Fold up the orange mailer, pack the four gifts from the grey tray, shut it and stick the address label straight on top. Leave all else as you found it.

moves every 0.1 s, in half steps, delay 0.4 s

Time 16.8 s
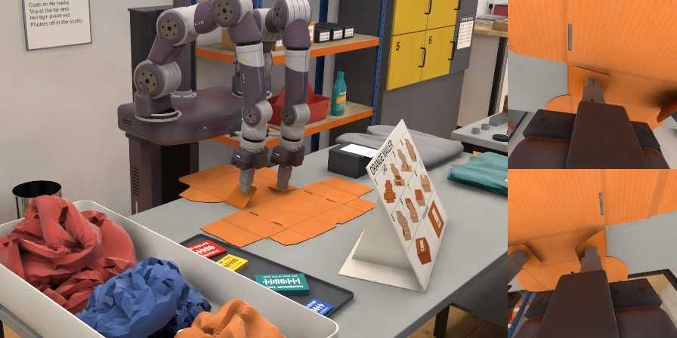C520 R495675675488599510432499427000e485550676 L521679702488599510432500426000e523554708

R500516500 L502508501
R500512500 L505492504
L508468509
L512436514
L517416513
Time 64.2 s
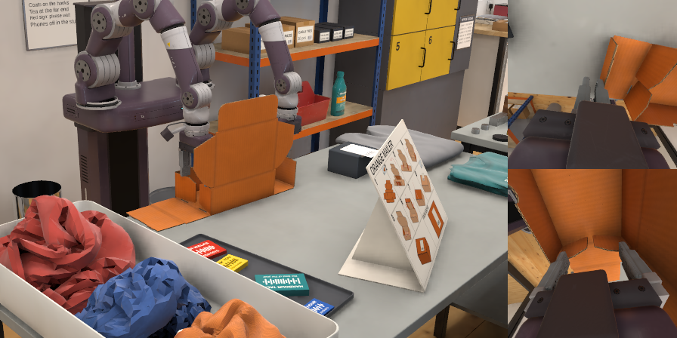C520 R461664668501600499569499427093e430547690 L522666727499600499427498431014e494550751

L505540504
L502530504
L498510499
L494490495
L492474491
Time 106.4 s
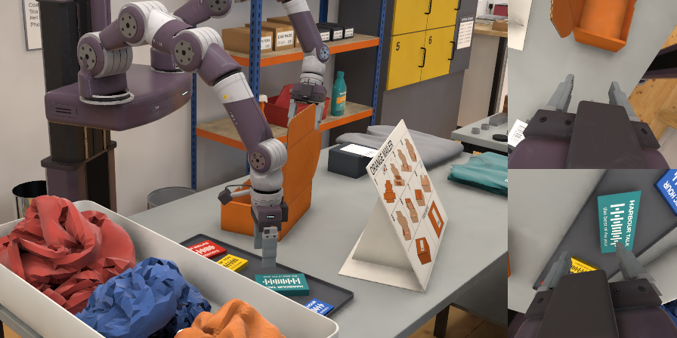C520 R507670571501600500519500402083e469561599 L535637712485586452405501531066e505530737

B534499482
B520500489
hold
hold
hold
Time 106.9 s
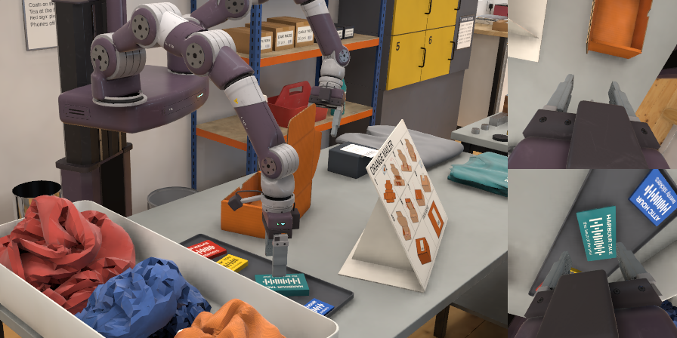C520 R516671559500600500513500401083e479562590 L552638699482586453407500536066e524530725

hold
hold
hold
hold
hold
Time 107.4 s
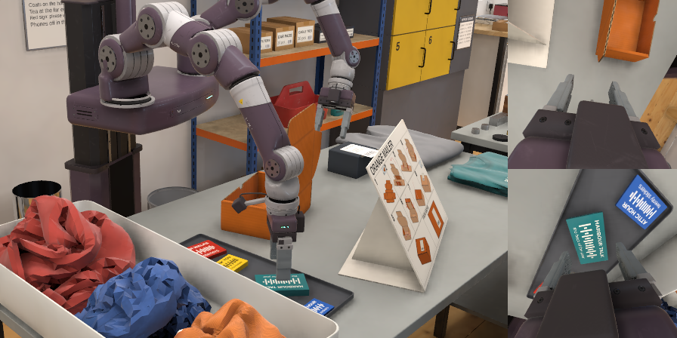C520 R515669558501600500511500401083e479562589 L553637697482586453407501537066e526530724

hold
hold
R502522507
R503542512500498500500
R501546511
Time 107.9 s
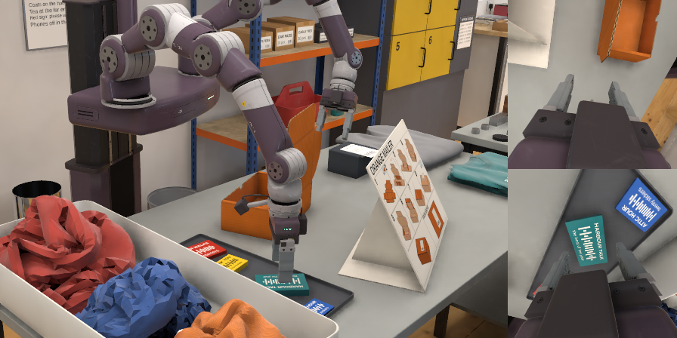C520 R516670557501600500511500401083e479561589 L554637697482586453407501538066e526530724

R501534506500498500500
R499524502
R497514500
R497506500
hold
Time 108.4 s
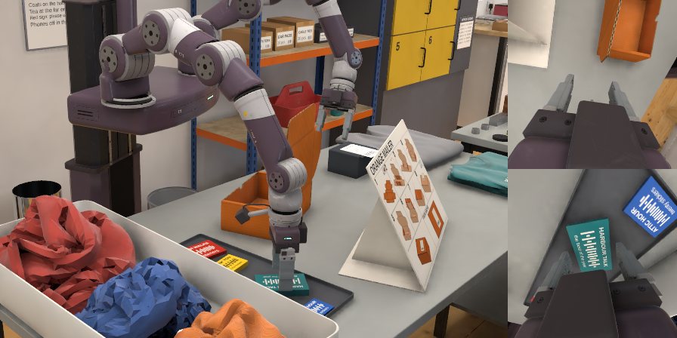C520 R517678559500600500512500401083e481569589 L555638696482586453407501538066e526530724

hold
R499498502500500500475
hold
hold
hold
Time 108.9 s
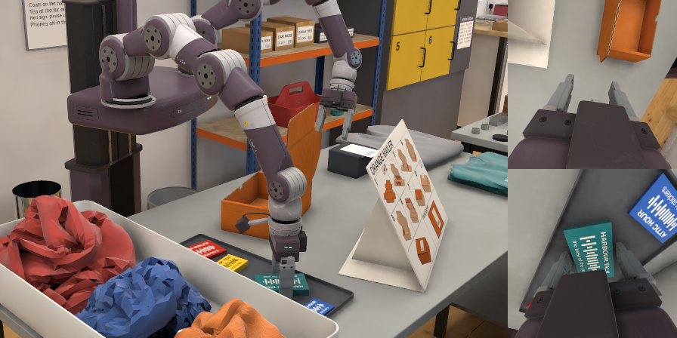C520 R517681559500600500513500401083e481571589 L554637697482586453407501538066e526530724

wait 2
R497478500
R497454500
R499422502
R495402506500502500500
R477400527502506501500
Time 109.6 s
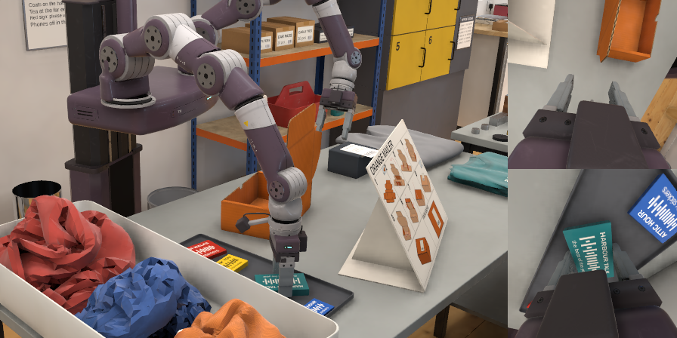C520 R517680559500600500513500401068e481570589 L554638696482586453407501538066e526530724

R455416552502510501500
R437448573502516501500
R425480588500520503500
R421496596500520503500
R425498601503520502500
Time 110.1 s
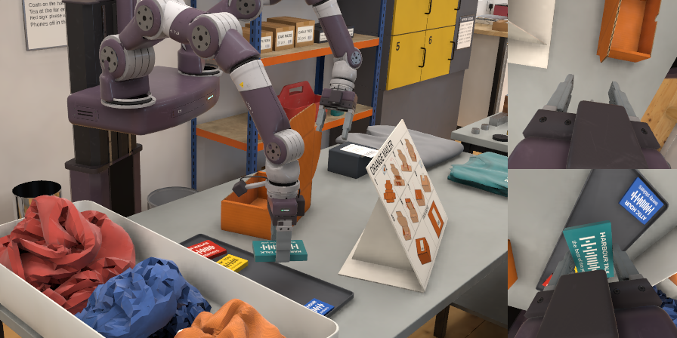C520 R513658564501600499509499400068e476547594 L554637696481586453407500538066e526530724

R442498609503522502500
R463500618502522501500
R490500621502522501500
R515500622503520500500
R531498620503518500500
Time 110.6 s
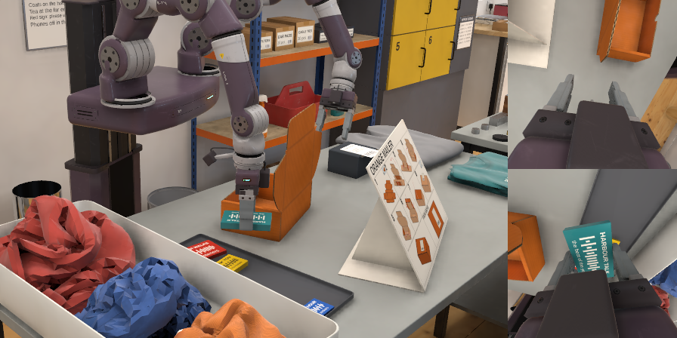C520 R495655590500600499490499401068e470534606 L554637696481586453407500538066e526530724

R538498618503518500500
R540500619503518500500
R538506615504516498500
R529532588504512498500
R517562556503508500500
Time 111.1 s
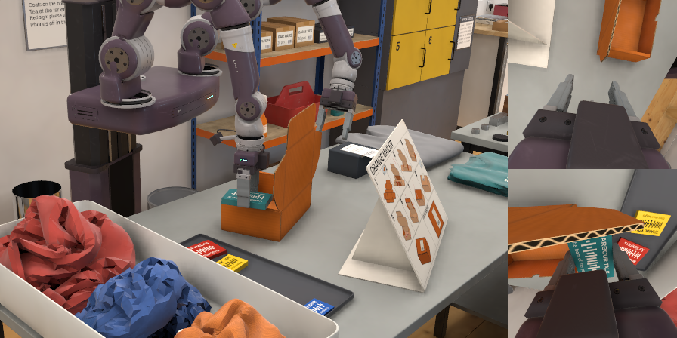C520 R499655621500600498472498404068e475532627 L555638697482586453407501538066e526530724

R509584527503506500500
R504588508
R497574500
R496556499
R497536500
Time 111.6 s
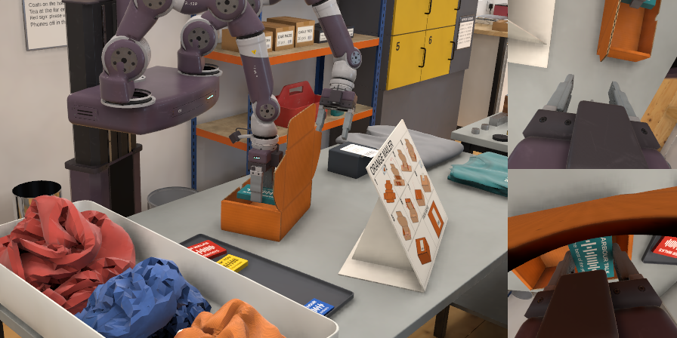C520 R507667641499600500462499407068e483544640 L555638697482586453407501537066e526530724

R498520499
R498508499
R498502499
hold
hold
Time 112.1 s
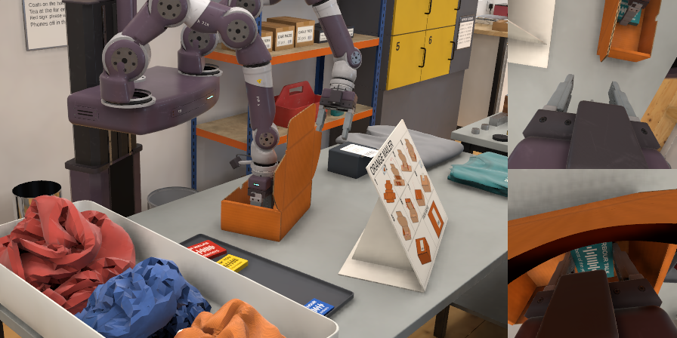C520 R507681641500600500462500408068e488556640 L554637697482586453407501537066e526530724

R498500499500500500516
hold
hold
hold
R497488500
R497470500
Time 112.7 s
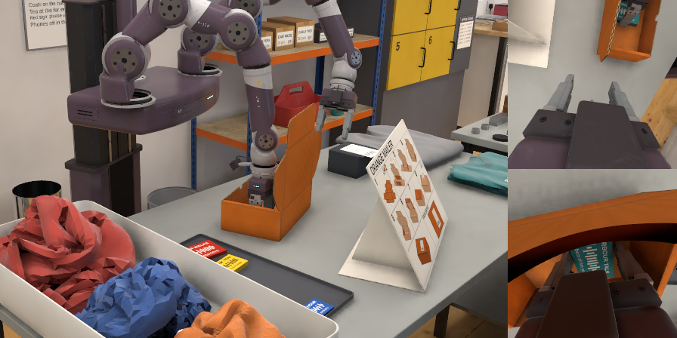C520 R507681641500600500462500408084e488556640 L555638697482586453407501538066e526530724

R497442500
R497416498
R493406492500512500500
R485412486500532500500
R478436476499558502500
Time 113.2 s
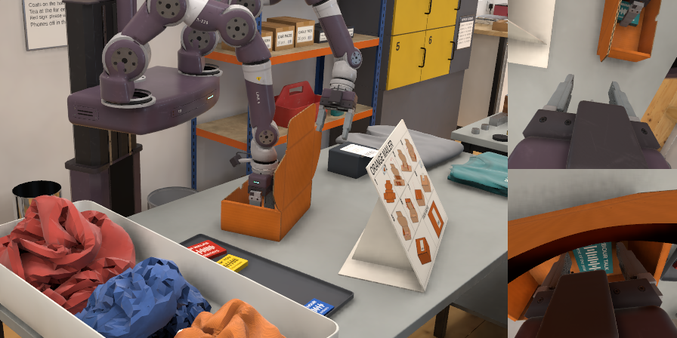C520 R507675641500600500462500408084e486551640 L555638697481586453407500538066e526530724

R471470465500584503500
R466492459502600501500
R464498455500604500500e483494469
R464498455499604502500e485496471
R463498456499602502500e488496470
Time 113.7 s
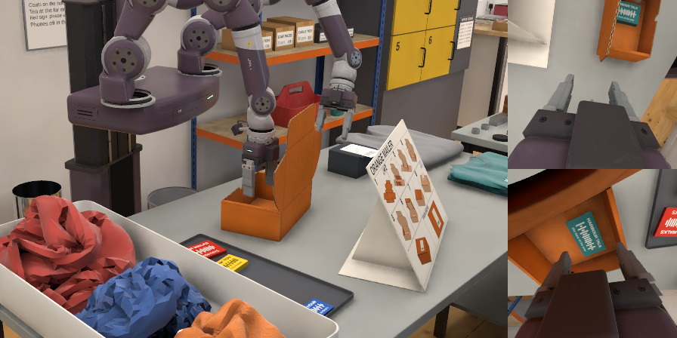C520 R503657637500600500429500430084e478534636 L554637697482586453407501538066e526530724

R463498456500602500500e487494467
R461498452500602500500e484496465
R451498439499594502500e478494456
R437498421499576502500e469490441
R428498410498552499500e461494432
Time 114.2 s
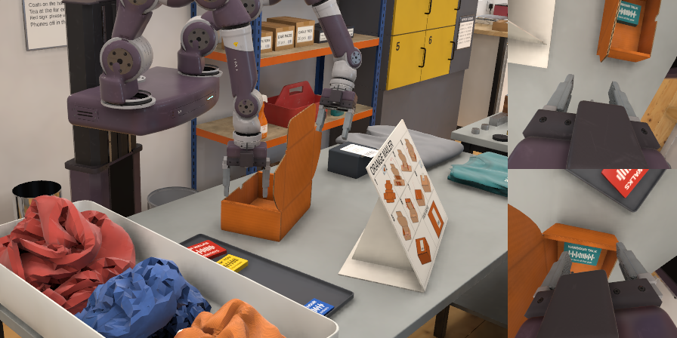C520 R494656625500600500402500519084e473532628 L554637697482586453407501538066e526530724

R423500406498524499500
R431518416499506502500e462518435 Le502502501
R446550436499500502500e472548448 Le502502501
R466564459e483564467 Le501500498
R485560481e492560484 Le501500498
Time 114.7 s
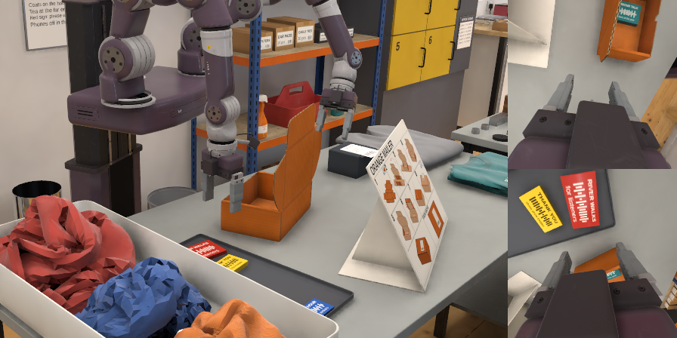C520 R478656605501600501430500571084e464530612 L554637697482586453407501538066e526530724

R495540494e502538494
R496518499e502518501 Le500502500
hold
hold
hold
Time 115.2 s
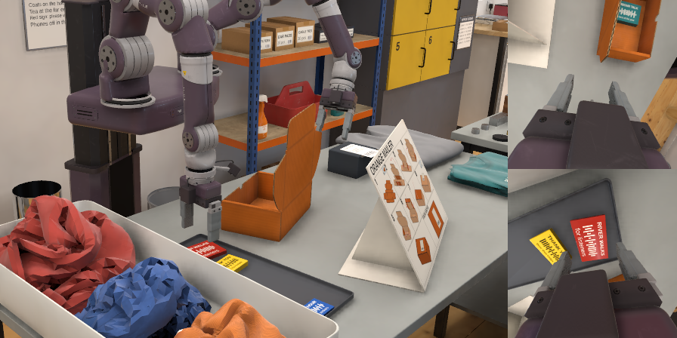C520 R470669595500600501430499572084e460542604 L554638696482586453407501537066e526530724

hold
hold
R498500499
hold
R498498499
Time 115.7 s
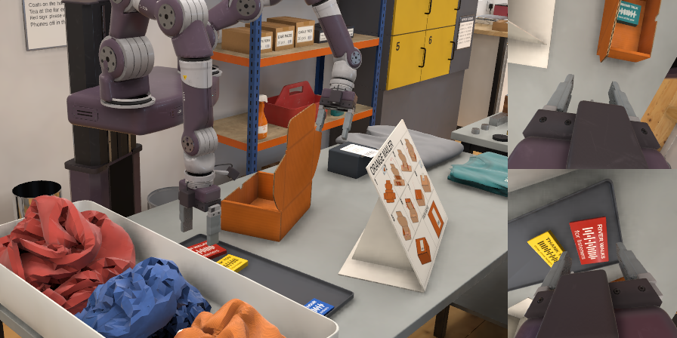C520 R470670595500600500430500571084e460544604 L554637697482586453407501538066e526530724

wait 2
R500524497500502500500e502524497 Le502502501
R499546494500504500500e504548495 Le502502501
R498548496500504500500
R498536499
R497526500
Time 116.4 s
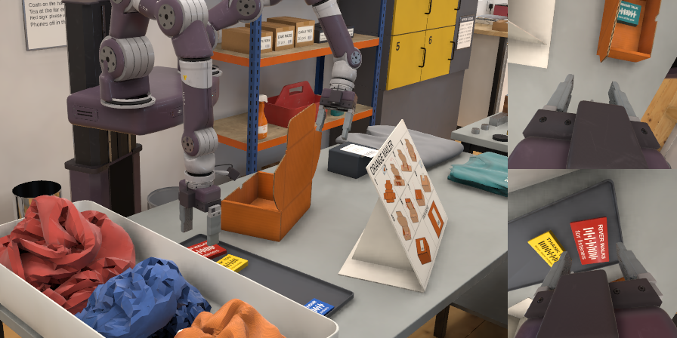C520 R470671595500600500430500571084e460546604 L554637697482586453407501538066e526530724

R497516500
R497506500
hold
hold
hold
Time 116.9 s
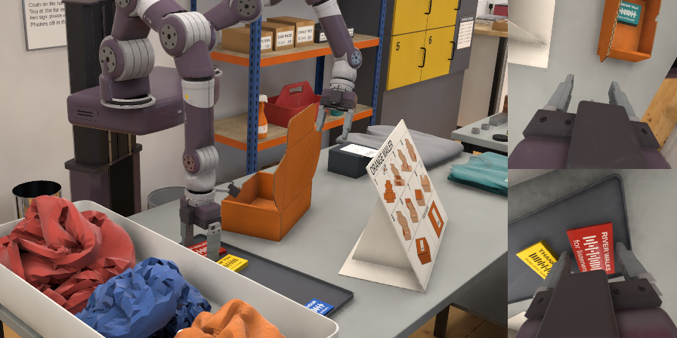C520 R470681594500600500431500573084e461554602 L555637696482586453407501537066e526530724

hold
R497500500500500500476
hold
hold
hold
hold
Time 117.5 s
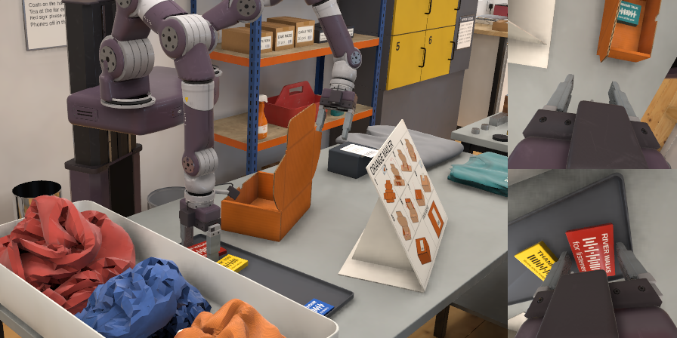C520 R470682594500600500431500573083e461555602 L554637697482586453407501538066e526530724

hold
R500478500
R500452500e498454503 Le501500498
R499420502
R501400506500496500500
R515402529502476501500
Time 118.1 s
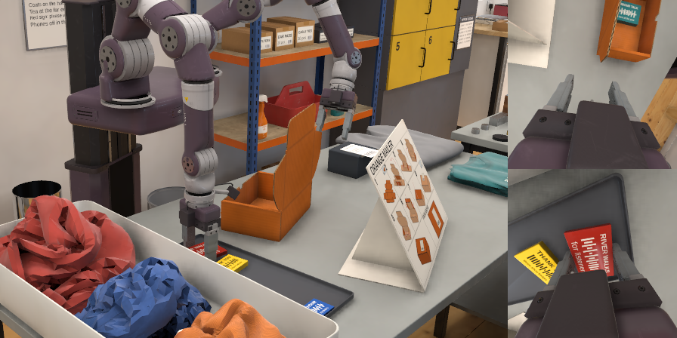C520 R470680594500600500431500573069e461554602 L555638696482586453407501538066e526530724

R533418558502454501500
R552452583502432501500
R566482598502416501500
R571496608503410500500
R570498609503410500500
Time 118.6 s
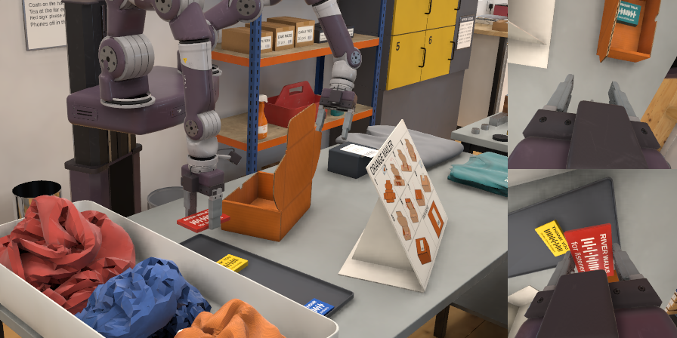C520 R474658600500600499420501560069e458533612 L554637697482586453407501538066e526530724

R567498610503410500500
R567498610506410499500
R567498610506408499500
R570498609503408500500
R570498609503410500500
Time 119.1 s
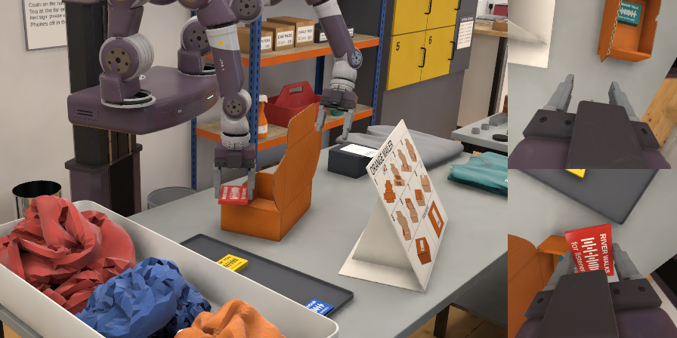C520 R492656627499600498401499484069e467533631 L555638697482586453407501538066e526530724

R565504606503414500500
R549532581503434500500
R531564552504456498500
R516586525504478498500
R504590508
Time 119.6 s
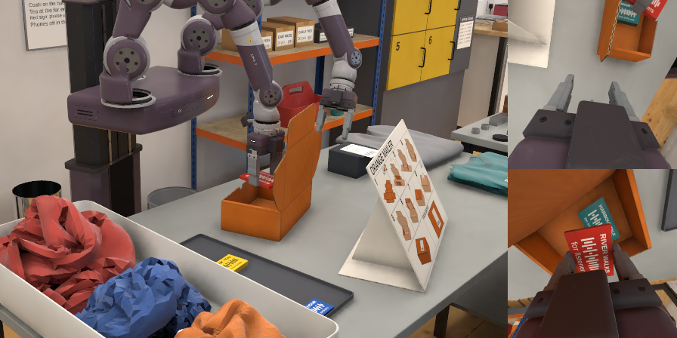C520 R509656652499600499438499421069e474537645 L555638697482586453407501537066e526530724

R498576499
R498558499
R497538500
R497522500
hold
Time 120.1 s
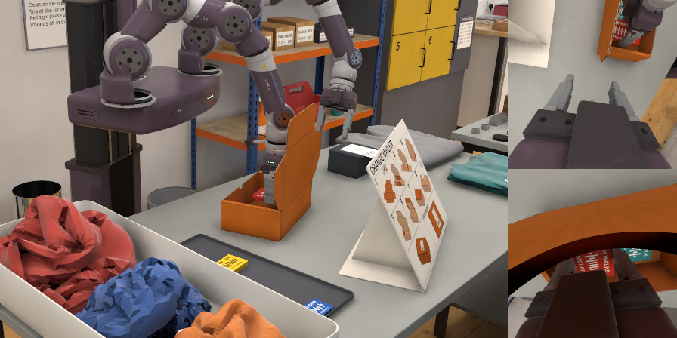C520 R515676662499600500462499408069e484557653 L555638697482586453407501537066e526530724

hold
hold
R498502499500500500511
hold
hold
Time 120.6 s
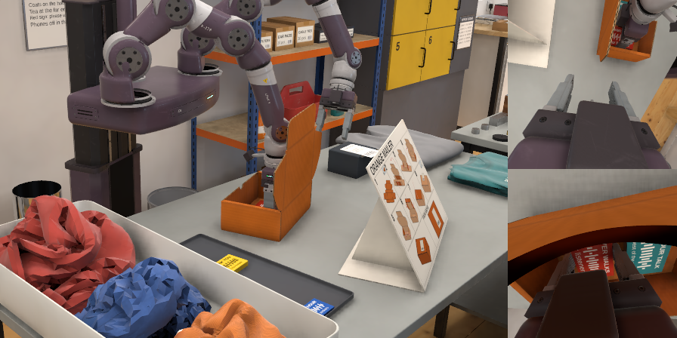C520 R515682662500600500462500407069e485562654 L554638697482586453407501538066e526530724

hold
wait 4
R498490499
R498472499e488480496
R498442499
R496414499
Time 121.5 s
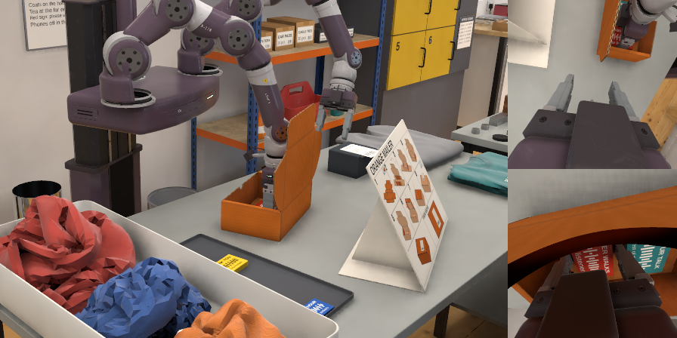C520 R515682662500600500462500407080e485562654 L554638697482586453407501538066e526530724

R493402490500506497500
R486406472501516496500
R478428443502534494500
R468460410503552490500
R461484390503564487500
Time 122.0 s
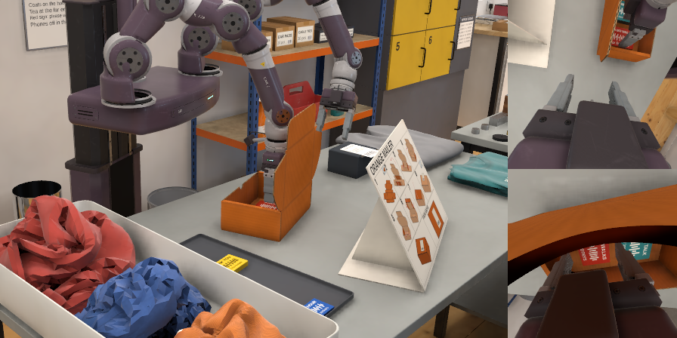C520 R515666661501600500461501408080e480548652 L554637697481586453407500538066e526530724

R458492384504568485500
R459494383503568487500
R459494383502568491500
R459496383504570495500
R459498380504570501500
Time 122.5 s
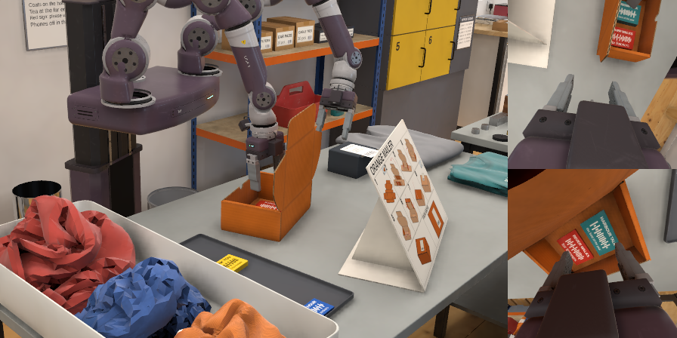C520 R508655638512599501424510436080e470535637 L555637697481586453407500538066e526530724

R458500377505568506500
R458502377507568510500e488508430 Le500500500
R457506379507570513500
R456508383506570515500
R462526398505560514500
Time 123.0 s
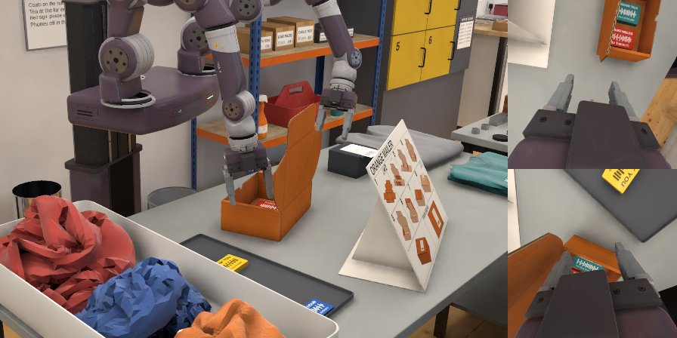C520 R497655608514599497401514493080e464533620 L554637697482586453407501538066e526530724

R471552420504546511500
R481566450501530508500
R490562477499514504500
R495542494
hold
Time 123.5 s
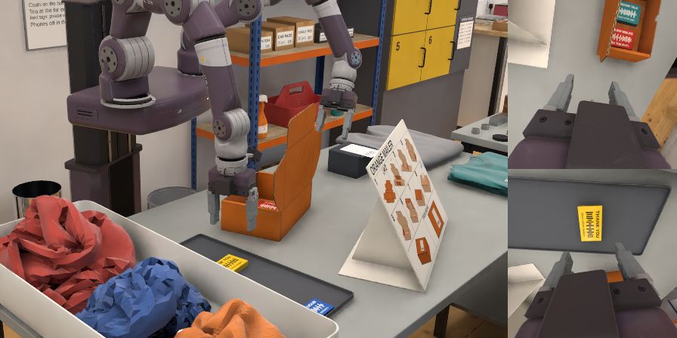C520 R489659582503600500410502544080e463537604 L554637697482586453407501537066e526530724

hold
hold
R499500502
hold
hold
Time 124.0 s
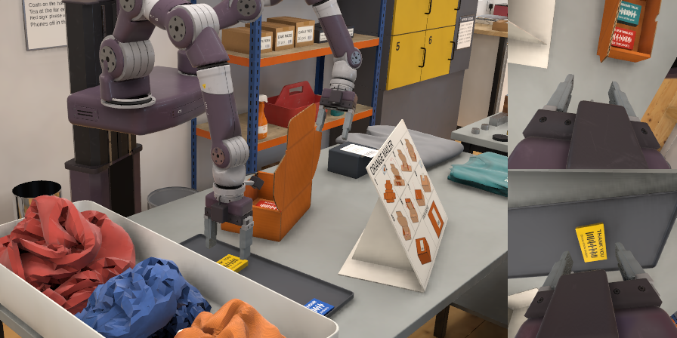C520 R487670578500600500415500553080e466549597 L554637697482586453407501538066e526530724

hold
hold
R497522500500500500491
R498544499
R498546499
R500534500498502499500
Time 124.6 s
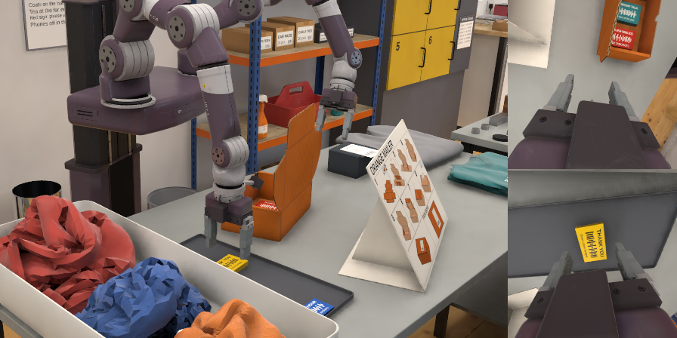C520 R487670578500600500415500552080e466549597 L554637697482586453407501538066e526530724

R499522502
R499514502
R497506500
hold
hold
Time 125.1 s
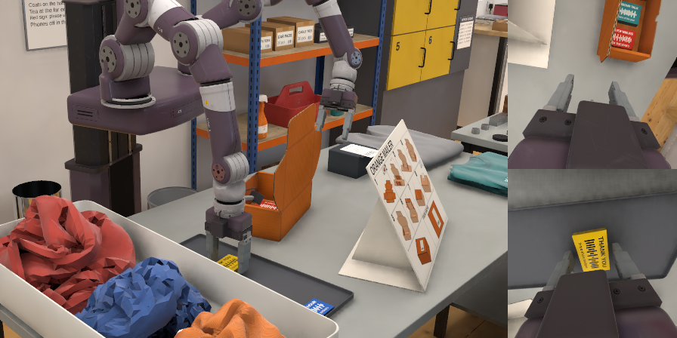C520 R487680578500600500415500553071e468558595 L555637696482587453407501538066e526530724

hold
hold
hold
R497496500
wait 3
R500498500500500500475
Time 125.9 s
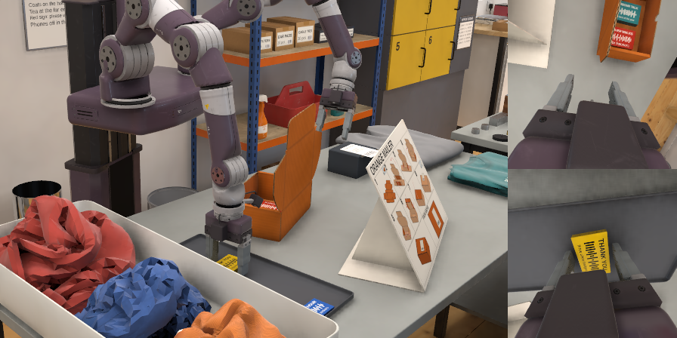C520 R487681578500600500415500553071e468558595 L554637697482586453407501538066e526530724

hold
hold
R497500500
hold
hold
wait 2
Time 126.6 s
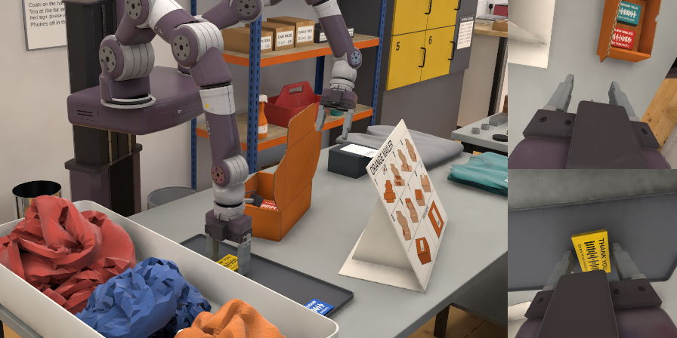C520 R487681578500600500415500553054e468558595 L554637697482586453407501538066e526530724

R497480500500500500490
R497456500
R499426502
R500406507500496500500
R505402526498480496500
R514412551495460494500
R524442581490436490500
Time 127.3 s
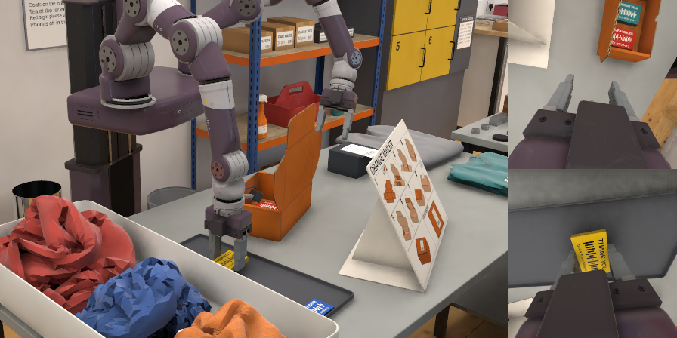C520 R487675578500600500415500553054e466550597 L554638696482586453407500538066e526530724

R531472604489418489500e494468574
R534488614489410489500e501484571
R534494617493408492500e509492567
R536498618496408499500e518500562
R534502620498410506500e525506562
